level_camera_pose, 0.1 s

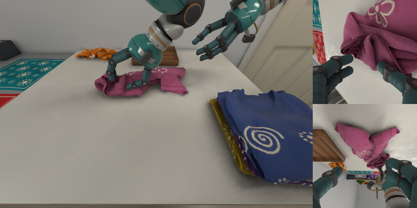R 136 121 375, -74 67 7, -2 7 -100, 75, tips 0 -47 145, 12 46 146, -12 46 146. L -104 191 293, -69 73 0, 73 69 -1, 40, tips 0 29 146, 12 -28 147, -12 -28 147. Base. Head 0 45. Camera 1047, 0 71 71, 100 0 0
R534530344426567507498507400075t500500500i500500500m500500500 L474548323431573500573569499040t500500500i500500500m500500500 B500500500 E500500

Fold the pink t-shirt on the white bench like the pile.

R534530344426567507498507400076 L474549323431573500573569499038
